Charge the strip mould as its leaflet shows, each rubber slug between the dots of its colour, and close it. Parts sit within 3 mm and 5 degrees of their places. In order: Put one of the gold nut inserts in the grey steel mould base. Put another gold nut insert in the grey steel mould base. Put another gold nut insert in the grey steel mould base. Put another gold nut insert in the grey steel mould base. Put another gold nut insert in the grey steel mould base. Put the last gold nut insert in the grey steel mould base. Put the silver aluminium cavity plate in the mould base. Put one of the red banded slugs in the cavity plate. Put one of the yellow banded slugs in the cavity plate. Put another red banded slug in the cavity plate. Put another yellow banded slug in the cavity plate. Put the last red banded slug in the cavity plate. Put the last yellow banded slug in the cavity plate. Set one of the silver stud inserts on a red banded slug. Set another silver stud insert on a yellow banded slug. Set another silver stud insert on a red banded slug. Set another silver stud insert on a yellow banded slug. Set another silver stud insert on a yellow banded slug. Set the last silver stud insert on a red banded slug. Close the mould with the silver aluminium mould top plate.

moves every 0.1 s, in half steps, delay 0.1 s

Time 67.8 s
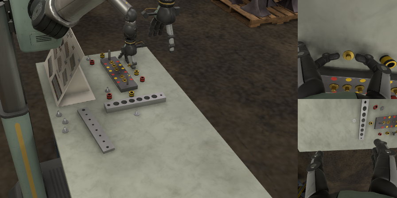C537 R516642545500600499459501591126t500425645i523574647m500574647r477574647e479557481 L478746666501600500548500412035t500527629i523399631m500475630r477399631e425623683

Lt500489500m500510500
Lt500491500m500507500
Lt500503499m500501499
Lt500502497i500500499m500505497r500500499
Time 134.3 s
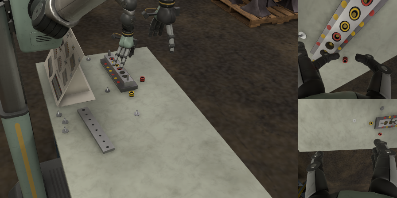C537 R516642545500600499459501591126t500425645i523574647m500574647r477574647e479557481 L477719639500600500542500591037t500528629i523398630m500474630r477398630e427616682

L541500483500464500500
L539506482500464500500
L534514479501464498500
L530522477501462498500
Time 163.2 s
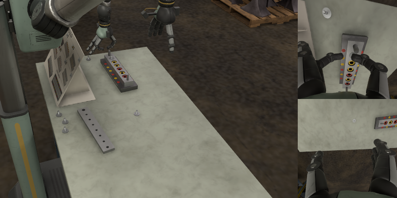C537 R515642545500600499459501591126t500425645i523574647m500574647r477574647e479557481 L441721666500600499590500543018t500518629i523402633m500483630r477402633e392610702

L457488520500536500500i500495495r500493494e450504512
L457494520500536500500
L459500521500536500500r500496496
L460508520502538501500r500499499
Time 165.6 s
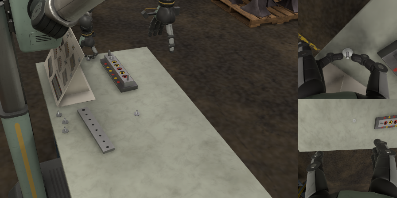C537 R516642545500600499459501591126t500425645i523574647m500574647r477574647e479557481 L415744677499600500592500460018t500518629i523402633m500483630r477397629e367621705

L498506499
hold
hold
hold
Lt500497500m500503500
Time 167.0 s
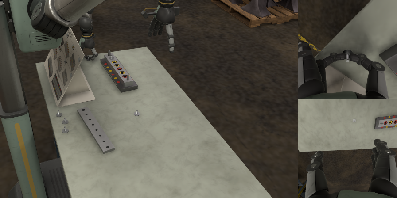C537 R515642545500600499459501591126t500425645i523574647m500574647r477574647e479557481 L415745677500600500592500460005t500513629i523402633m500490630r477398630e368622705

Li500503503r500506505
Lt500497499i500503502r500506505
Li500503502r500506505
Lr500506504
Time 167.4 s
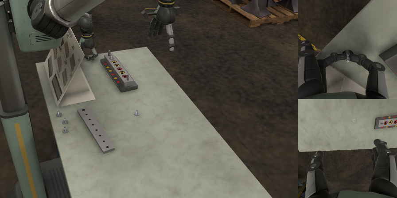C537 R515642545500600499459501591126t500425645i523574647m500574647r477574647e479557481 L415745677500600500592500460004t500512629i523408638m500491630r477404635e368622705

Li500499499m500505498r500504503
L499494497
L499486497r500504503
L499468497
L502448496501498498500
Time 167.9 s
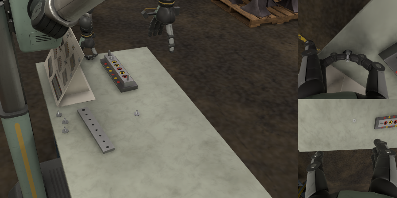C537 R516642545500600499459501591126t500425645i523574647m500574647r477574647e479557481 L415744677500600500592500460004t500512629i523412641m500491631r477408638e367621705

L513428489500490500500
L526418477500482500500e512472502
L543424466500474500500
L558444458501468503500
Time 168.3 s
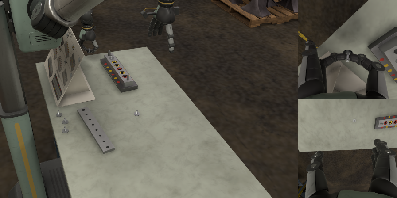C537 R515642545500600499459501591126t500425645i523574647m500574647r477574647e479557481 L418730675501600500594499467004t500512629i523413641m500491631r477410639e365616705

L571464452499466502500
L578484451500466500500
L582498448500464500500
L585506446500464500500
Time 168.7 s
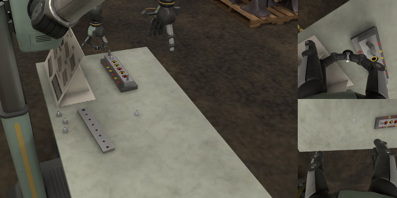C537 R516642545500600499459501591126t500425645i523574647m500574647r477574647e479557481 L433721665500600500600500491004t500512629i523413641m500491631r477410639e382615704

L582510448500466500500e604512467
L574512455500470500500e589510465
L555516466500476500500
L533522477500486500500
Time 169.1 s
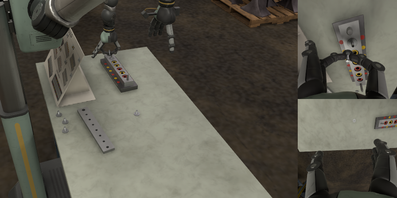C537 R516642545500600499459501591126t500425645i523574647m500574647r477574647e479557481 L451724655499600500599501516004t500512629i523413641m500491631r477410639e403617698

L514524491499494497500
L504522497
L497514501
L497506501500500500500
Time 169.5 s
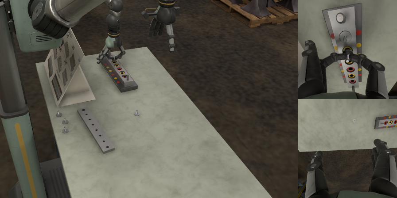C537 R516642545500600499459501591126t500425645i523574647m500574647r477574647e479557481 L456729652500600500597500523004t500512629i523413641m500491631r477410639e409621695

hold
hold
hold
hold
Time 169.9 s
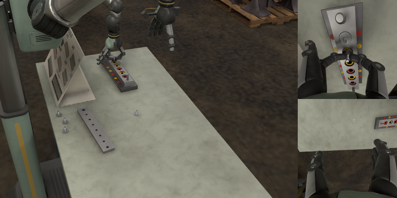C537 R516642545500600499459501591126t500425645i523574647m500574647r477574647e479557481 L456730652500600500597500523004t500512629i523413641m500491631r477410639e409622694

hold
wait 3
L496504500
L496508500
L496512500
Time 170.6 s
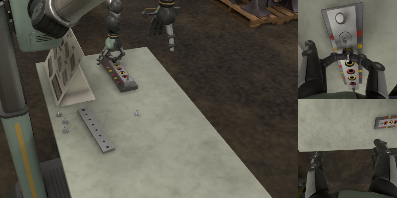C537 R516642545500600499459501591126t500425645i523574647m500574647r477574647e479557481 L456731652500600500597500523004t500512629i523413641m500491631r477410639e409622694

L498512499
L498508499
hold
hold
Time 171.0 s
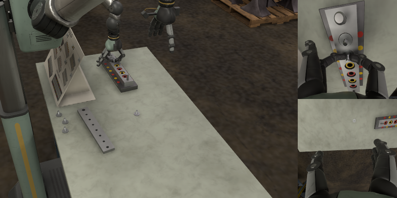C537 R516642545500600499459501591126t500425645i523574647m500574647r477574647e479557481 L456733652500600500597500523003t500512629i523413641m500491631r477410639e409623694

Lt500498499i500497498m500504498r500499500
Lt500499500i500499499m500501500
L498498499t500501500i500499500m500499500
hold
L498498499t500501500m500499500
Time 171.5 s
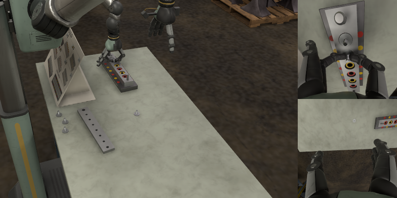C537 R516642545500600499459501591126t500425645i523574647m500574647r477574647e479557481 L456733652500600500597500523005t500513629i523414642m500491631r477410639e409623694

Lt500501500i500499500m500499500
Lt500504500m500496500
L498496499t500506500i500495497m500494500r500495496
L498482499t500505500i500494496r500491493
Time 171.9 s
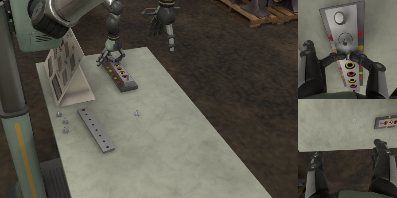C537 R516642545500600499459501591126t500425645i523574647m500574647r477574647e479557481 L456733652500600500597500523007t500514629i523412640m500489631r477410639e409623694

L500464496t500502500i500488491r500492494
L505454478500498500500i500491493r500494495
L511452463502496501500i500495496r500496497
L514458453502494501500i500496496r500494495
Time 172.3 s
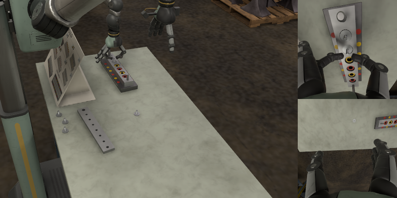C537 R516642545500600499459501591126t500425645i523574647m500574647r477574647e479557481 L456726650500600500597500524017t500519629i523403634m500484631r477404635e409620694

L512470456501494498500
L506484472
hold
Lr500499499
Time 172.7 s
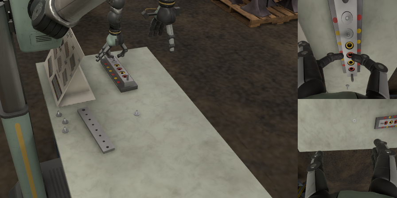C537 R516642545500600499459501591126t500425645i523574647m500574647r477574647e479557481 L459720642500600500596499527017t500519629i523403634m500484631r477399630e415618691

hold
hold
hold
B498499497
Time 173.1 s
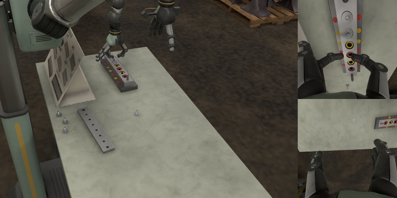C537 R516642545500600499459501591126t500425645i523574647m500574647r477574647e479557481 L459720642500600500596499527017t500519629i523404635m500484631r477399630e415618691

B492495488
B483489475
B474484462
B466480450
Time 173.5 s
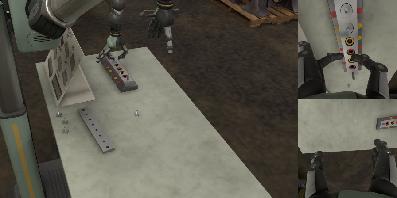C537 R514642541500600499461501592126t500425645i523574647m500574647r477574647e474557473 L460720638500600500597500525017t500519629i523404635m500484631r477399630e418618686

B459477441
B453474433
B450472429
B449472427
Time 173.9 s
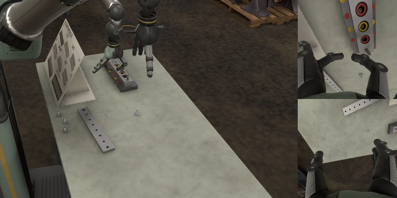C537 R498642502500600499477501597126t500425645i523574647m500574647r477574647e445557441 L461720608500600500600500509017t500519629i523404635m500484631r477399630e427618661

B448472426
B450473428
B454474432
B460478441
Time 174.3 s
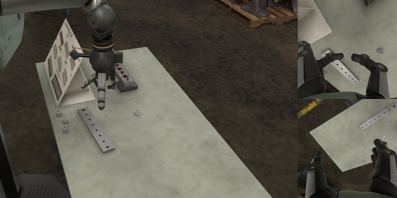C537 R462642452500600500502500600126t500425645i523574647m500574647r477574647e402557410 L452720564500600500599500484017t500519629i523404635m500484631r477399630e433618627

B466481451
B474485462
B483489474
B492494487
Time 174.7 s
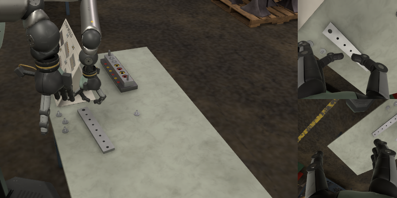C537 R436642428500600500516500599126t500425645i523574647m500574647r477574647e369557394 L442720540501600501595499470017t500519629i523404635m500484631r477399630e432618604

hold
hold
hold
L495496502500500500500
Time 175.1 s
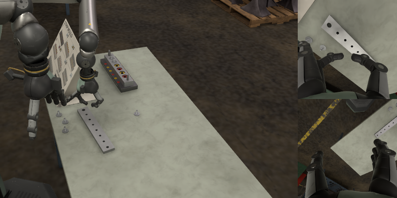C537 R430642423500600500519500598126t500425645i523574647m500574647r477574647e364557392 L440720535501600500594500467017t500519629i523404635m500484631r477399630e432618601

hold
hold
hold
hold
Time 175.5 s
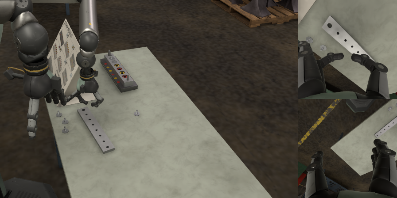C537 R430642423500600500519500598126t500425645i523574647m500574647r477574647e363557392 L439720535500600500594500467017t500519629i523404635m500484631r477399630e432618601

hold
L478508491500498500500
L453518477500496500500
L435526465500494500500
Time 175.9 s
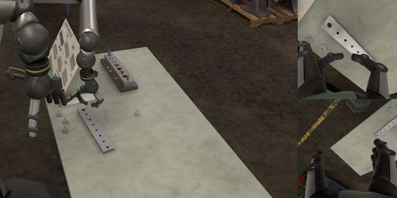C537 R430642423500600499519501598126t500425645i523574647m500574647r477574647e364557392 L438721534500600500595500468017t500519629i523404635m500484631r477399630e432619600

L427530459500492500500
L426532461500492500500r500498498
L433530464500492500500
L447524472
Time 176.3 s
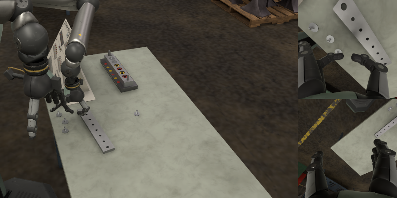C537 R430642423500600500519501598126t500425645i523574647m500574647r477574647e363557392 L423727526500600501596500473017t500519629i523404635m500484631r477399630e434626591

L459518478498496499500
L474516486
L487516491
L494514494
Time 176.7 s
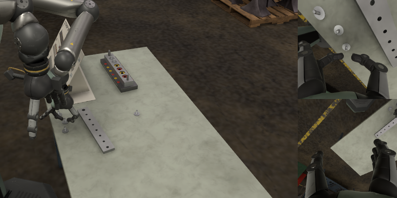C537 R430642423500600500519501598126t500425645i523574647m500574647r477574647e364557392 L415732520501600500597499476017t500519629i523404635m500484631r477399631e434632584

L496510495
hold
hold
hold
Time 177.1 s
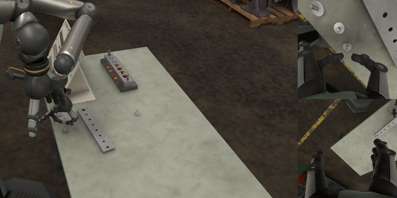C537 R430642423500600500519501598126t500425645i523574647m500574647r477574647e364557392 L414734519500600500597500476017t500519629i523404635m500484631r477399631e434634583

L496518503
L496536503
L496542503499500502500e494520494
L496538503
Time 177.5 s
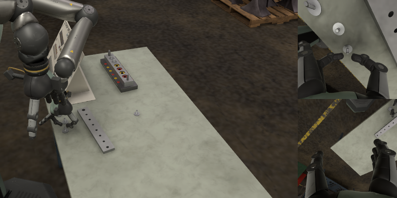C537 R430642423500600500519501598126t500425645i523574647m500574647r477574647e363557392 L413738519500600500597500476017t500519629i523404635m500484631r477399631e433636583

L497528501500500500500
L497516501
L499506502
L499502502
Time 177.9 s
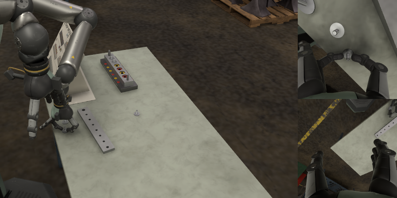C537 R430642423500600500519501598126t500425645i523574647m500574647r477574647e363557392 L413745519500600500597500476017t500519629i523404635m500484631r477399631e433639582

hold
hold
L498498504t500498500i500494494m500502500r500498498
L500498504t500495500m500505500
L500500504t500495500m500505500
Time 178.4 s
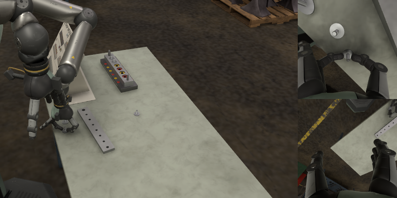C537 R430642423500600500519500598126t500425645i523574647m500574647r477574647e363557392 L413745520500600500597500476016t500518629i523403634m500485631r477399631e432639582

Lt500496500m500505500r500498498
Lt500496500m500505500
Lm500505500
Lt500501500m500501500
Lt500499499i500496497m500503498r500498498
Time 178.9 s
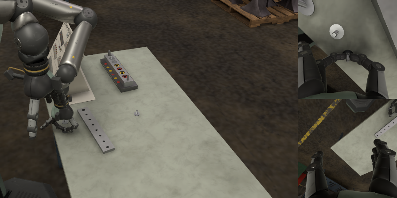C537 R430642423500600500519501598126t500425645i523574647m500574647r477574647e363557392 L414745520500600500597500476005t500513629i523402633m500490631r477400631e432639582

Lt500498498i500499500m500505497r500502501
Li500503502r500504504
Lt500497498i500506505m500505497r500505504
L497498501i500505504r500503502
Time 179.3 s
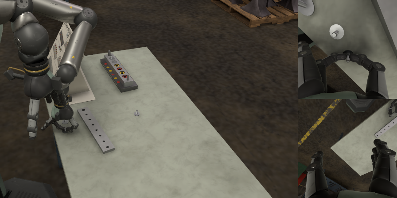C537 R430642423500600500519501598126t500425645i523574647m500574647r477574647e364557392 L414745520500600500597500476004t500513629i523405635m500492630r477404635e432639582

Lm500505498r500503502
Lt500498499m500504498r500503502
L499496502i500499499m500503499r500503502
L499488502r500502501
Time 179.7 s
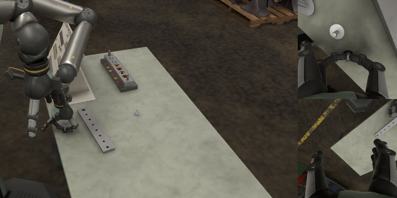C537 R430642423500600500519501598126t500425645i523574647m500574647r477574647e363557392 L413745520500600500597500476004t500513628i523407638m500492630r477408638e432639582

L500478504i500497498
L507460513500498500500
L519446524500496500500
L537448545500494500500
